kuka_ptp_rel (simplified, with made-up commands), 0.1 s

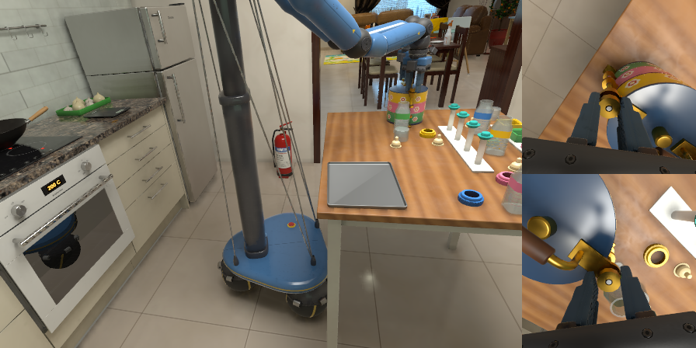R joints -25 43 56 0 -98 169, 617 34 171, 0 0 -100, 59 -81 0, 31. L joints 0 41 58 0 -100 -169, 666 212 172, 0 0 -100, 19 -98 0, 25. Torso joints 803. Base. Camera -29 -1204 519, -2 88 -48, 99 -4 -10

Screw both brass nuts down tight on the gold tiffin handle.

R: PTP_REL {A1 0.03, A2 -0.06, A3 0.12, A4 0.02, A5 -0.05, A6 -0.03}
R: GRIP(40.2)
L: PTP_REL {A1 -0.03, A2 -0.04, A3 0.09, A4 -0.02, A5 -0.04, A6 -0.10}
L: GRIP(40.2)
